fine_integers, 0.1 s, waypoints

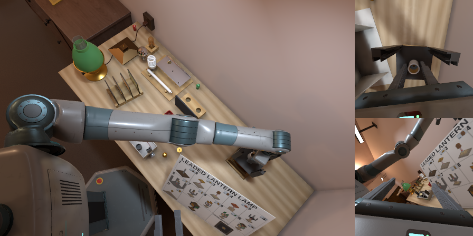R 366 -85 1033, 13 99 5, 51 -3 -86, 128. L 789 69 932, 0 0 -100, 75 66 0, 46. Base. Camera 382 -32 1927, 10 33 -94, 98 -22 3
36564,-8473,103343,-15183,-3091,-5314,12800,78948,6925,93202,12925,28620,-35,4640,0,0,0

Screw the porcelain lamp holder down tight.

36569,-8441,103337,-15183,-3067,-5342,12800,78938,6963,93243,11940,29052,5,4640,-12,-10,-3
